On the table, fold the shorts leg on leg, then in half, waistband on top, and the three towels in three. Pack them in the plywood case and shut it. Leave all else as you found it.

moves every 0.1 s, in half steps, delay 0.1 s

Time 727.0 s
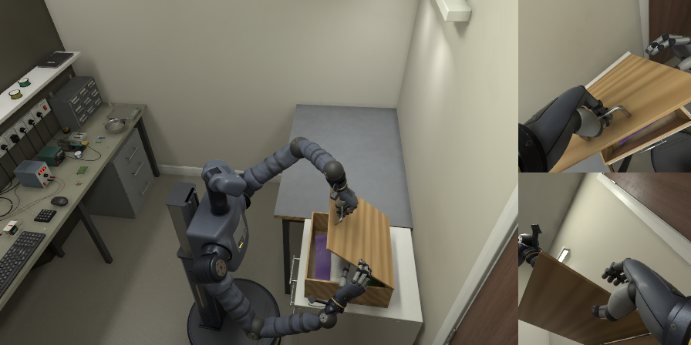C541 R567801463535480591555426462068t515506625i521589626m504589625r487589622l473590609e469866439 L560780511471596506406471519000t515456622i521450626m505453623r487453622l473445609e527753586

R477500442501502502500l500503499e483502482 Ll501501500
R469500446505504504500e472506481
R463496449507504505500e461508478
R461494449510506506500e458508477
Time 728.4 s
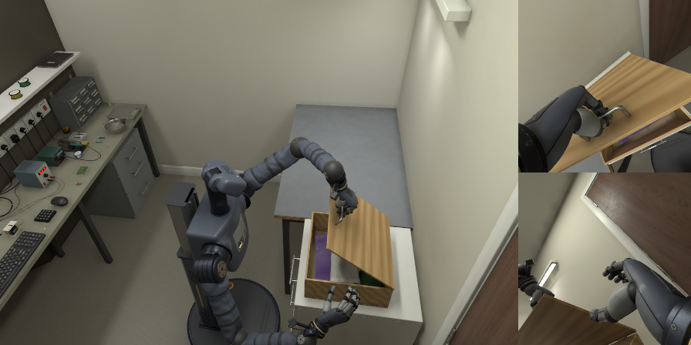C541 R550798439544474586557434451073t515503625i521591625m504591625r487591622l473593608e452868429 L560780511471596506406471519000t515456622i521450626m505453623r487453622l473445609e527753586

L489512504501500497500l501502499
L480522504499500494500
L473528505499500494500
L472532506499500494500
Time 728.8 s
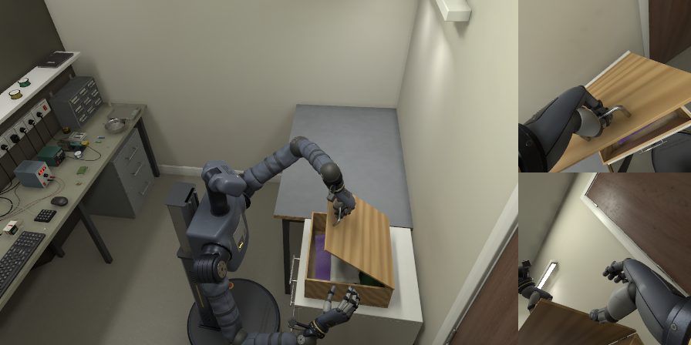C541 R550798438544473586557434451073t515503625i521591625m504591625r487591622l473593608e452868429 L558783512473596506406473519000t515456622i521450626m505453623r487453622l473445609e527753589

L472534506499500494500l501501500
L474534507499500494500
L476534506499500494500
L476536506499500494500l501502499
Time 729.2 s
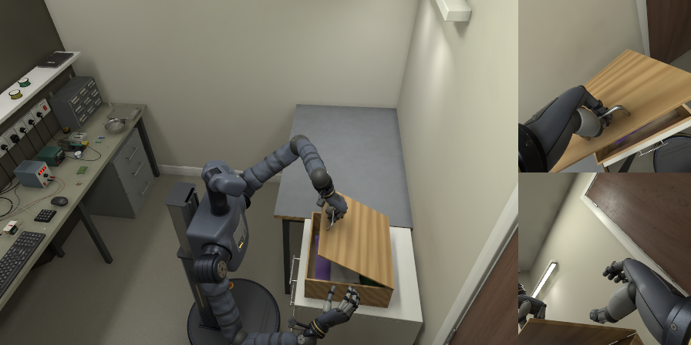C541 R550798439544473586557434451073t515503625i521591625m504591625r487591622l473593608e452868429 L552791513478598505404478519000t515456622i522450626m505453623r487453622l473444609e527755594

L478536505496500493500
L478536505499500494500e497504515
L480538504499500494500l501501500
L481538506499500494500
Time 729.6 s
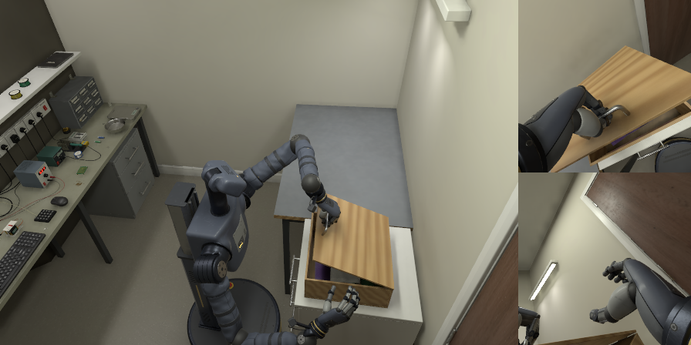C541 R550798439544474586557434451073t515503625i521591625m504591625r487591622l473593608e452868429 L547799514483599503403483520000t515456622i522450626m505453623r487453622l473445609e527757598

L482538505499500494500
L484538504499500494500
L484540504499500494500l500501499
L484540504498500492500
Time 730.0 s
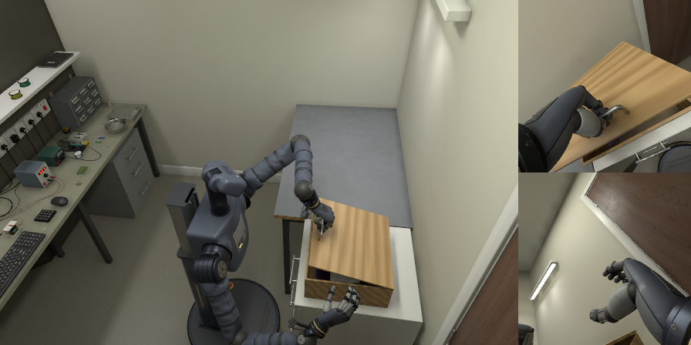C541 R550798439544474586557434451073t515503625i521591625m504591625r487591622l473593608e452868429 L542808515489599502403489520000t515456622i522450626m505453623r487453622l473445609e528760600

L486540503498500492500
L489540504499500494500e504506500
L489538504499500494500l501500500
L492530502
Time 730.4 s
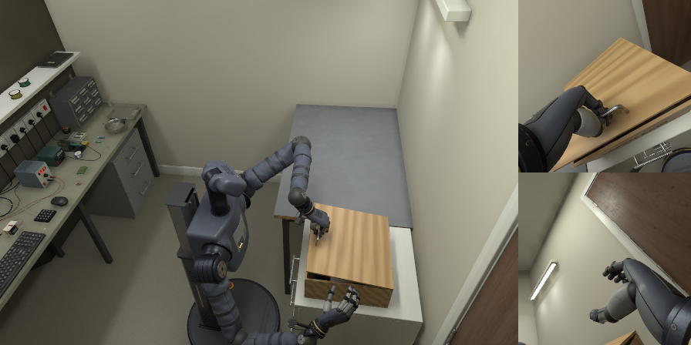C541 R550798439544474586557434451073t515503625i521591625m504591625r487591622l473593608e452868429 L539818515495600501402495520000t515456622i522450626m505453623r487453622l473445609e529762600

L494524501499500498500t505469482
L496520502498500496500l499500500
L498518501
L498516501501500497500
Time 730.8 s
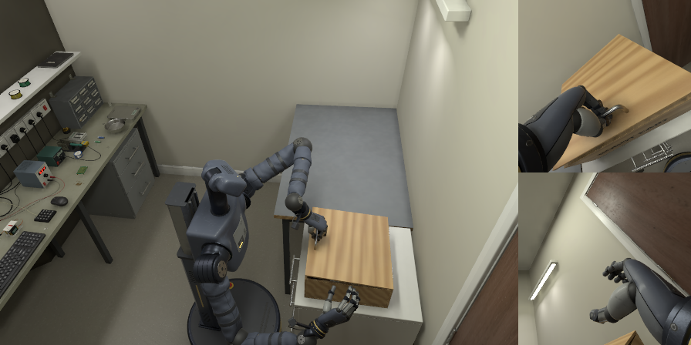C541 R551798439544474586557434451073t515503625i521591625m504591625r487591622l473593608e452868429 L538823515497600500402497520000t515456622i522450626m505453623r487453622l473444609e530764600

L498514501501500497500l501501500
L500512500499500498500
L500508500499500498500
L501506502
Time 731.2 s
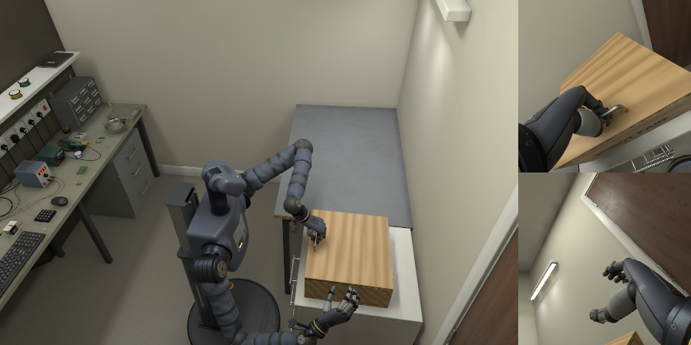C541 R550798439544473586557434451073t515503625i521591625m504591625r487591622l473593608e452868429 L538827516499600500402499520000t515456622i521450626m505453623r487453622l473445609e531765599

L501504502
hold
hold
hold
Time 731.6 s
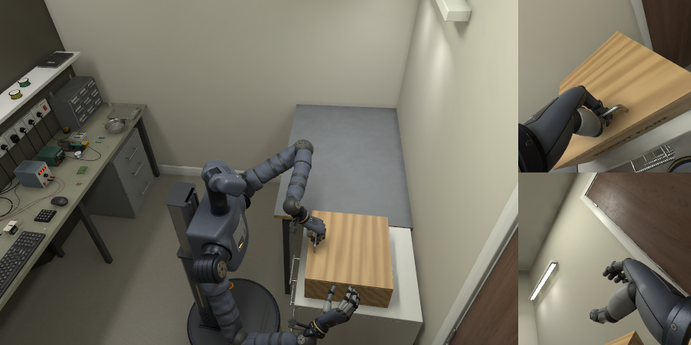C541 R550798439544473586557434451073t515503625i521591625m504591625r487591622l473593608e452868429 L538828516500600500402500520000t515456622i521449626m505453623r487453622l473445609e531766599

Lt503483492i498512495m500504498
Lt500501500i500501500m500501500
Lt500501500i500499500m500498500r500498500l500498500
Lt500502500i501498500m500497500r500497500l500497500
Lt500502500i500494501m500496500r500496500
Lt499507500i500489500m500491501r500488500l500492500
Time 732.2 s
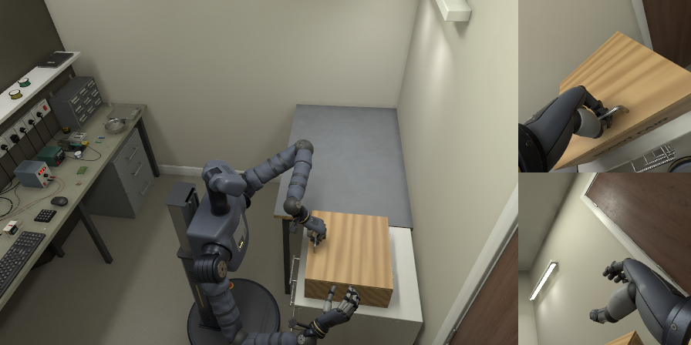C541 R551798438544474586557434451073t515503625i521591625m504591625r487591622l473593608e452868429 L538828516500600500402500519000t516460623i522448626m505451623r487451622l473443609e531766599

Lt499517501i501479498m500481501r499476502l499486500
Lt500522501i500478498m499478501r500476501l498482501
Lt500515501i500485499m499483501r501486499l500487500
Li499494500r501494498l501493500
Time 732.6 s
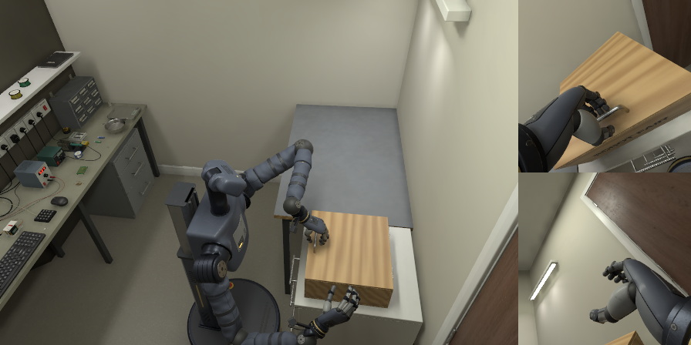C541 R551798439544474586557434451073t515503625i521591625m504591625r487591622l473593608e452868429 L538827516500600500402500520035t515478624i522426625m505430625r487427623l471426610e531766599

Lt500502500
Lt500501500
hold
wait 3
L500486500t500508500i500492500m500491500r500491500l500491500
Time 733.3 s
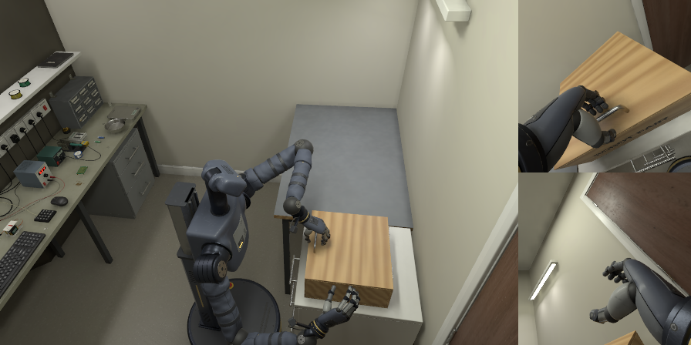C541 R551798439544474586557434451073t515503625i521591625m504591625r487591622l473593608e452868429 L538827516500600500402500520043t515482624i521423625m504425625r488423621l472421609e531766599

L500468500499500498500t500517500i500484500m500482500r500483500l500485498
L498450501i500485500e483472507
L497440504499500498500
L498438508500498496500l500497499
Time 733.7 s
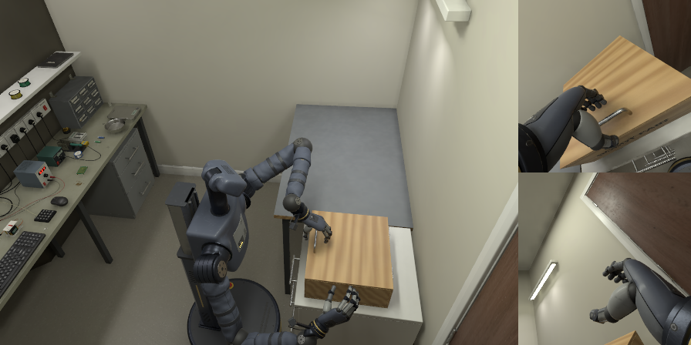C541 R551798439544473586557434451073t515503625i521591625m504591625r487591622l473593608e452868429 L538820516501600500402501520075t515498624i521408625m504408625r487408621l472407608e528761601

L498442513500496496500l500499500
L495446525500494496500l500499500
L491448539500492496500
L490452549500492496500
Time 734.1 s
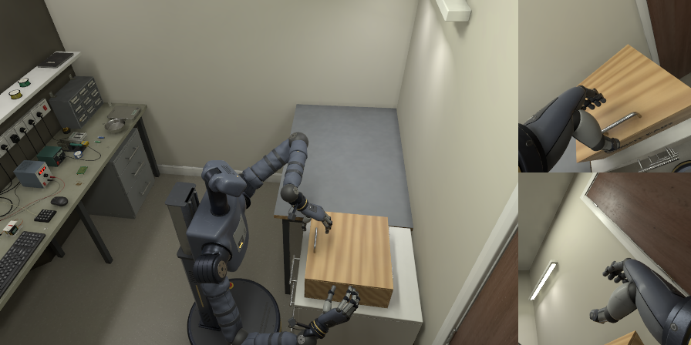C541 R551798438544473586557434451073t515503625i521591625m504591625r487591622l473593608e452868429 L537809519504600499401504517078t515500624i521407625m504407625r487407621l472405607e525757604

L489456556498494496500
L489460556499492498500e464494551
L488466554501490497500
L486470553501490497500
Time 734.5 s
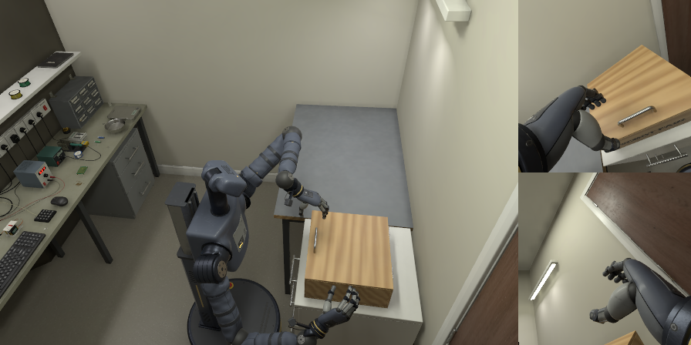C541 R551798439544474586557434451073t515503625i521591625m504591625r487591622l473593608e452868429 L535799530506600499401507511078t515500624i521407625m504407625r487407621l472405607e518756614

L485472556501490497500
L484476559501490497500
L484480559501490497500
L486484549501492497500
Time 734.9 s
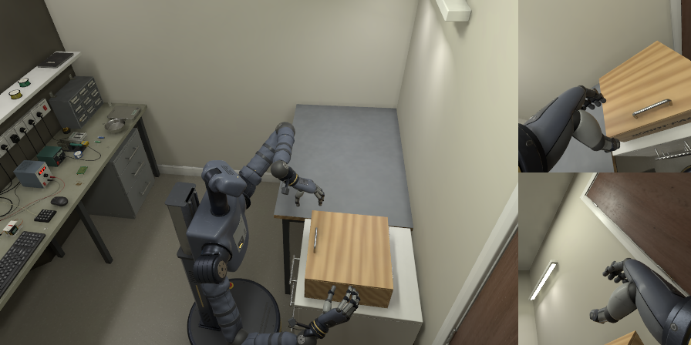C541 R551798439544474586557434451073t515503625i521591625m504591625r487591622l473593608e452869429 L531792544509600499400509503078t515500624i521407625m504407625r487407621l472405607e510758626

L490490535501494497500
L496496518
hold
L500500500
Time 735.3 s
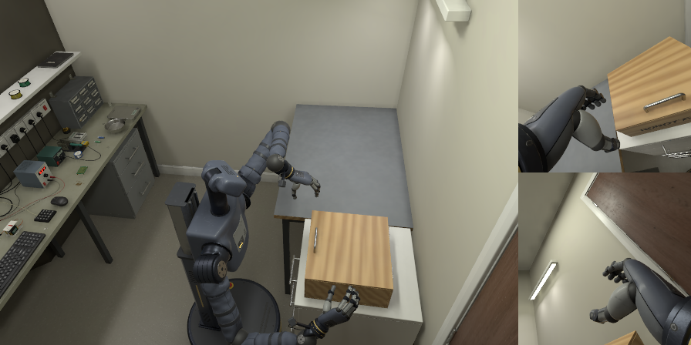C541 R550798439544474586557434451073t515503625i521591625m504591625r487591622l473593608e452869429 L530791551511599500401511499078t515500624i521407625m504407625r487407621l472405607e507760630

L499500498
hold
L500500500500498500500
L500500500
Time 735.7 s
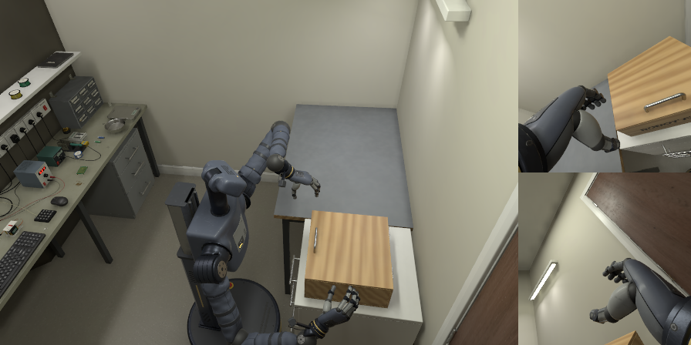C541 R550798439544474586557434451073t515503625i521591625m504591625r487591622l473593608e452869429 L530791550511599500401511499078t515500624i521407625m504407625r487407621l472405607e507759630

hold
hold
hold
hold
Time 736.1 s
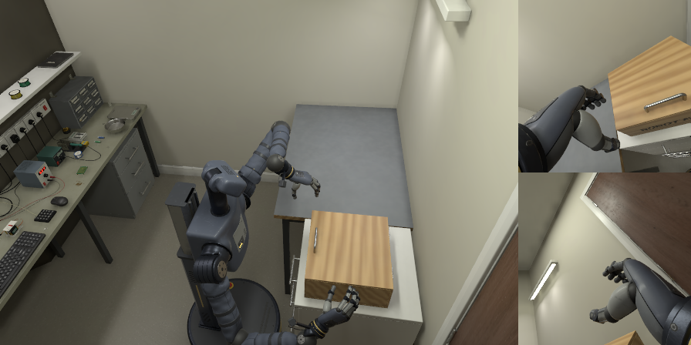C541 R551798439544474586557434451073t515503625i521591625m504591625r487591622l473593608e452869429 L530791550511599500401511498078t515500624i521407625m504407625r487407621l472405607e507759629

hold
hold
hold
hold
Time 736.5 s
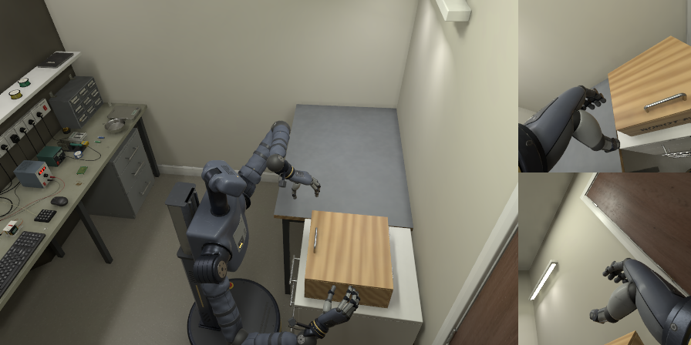C541 R551798439544474586557434451073t515503625i521591625m504591625r487591622l473593608e452869429 L530791550511599500401511498078t515500624i521407625m504407625r487407621l472405607e507759629

done
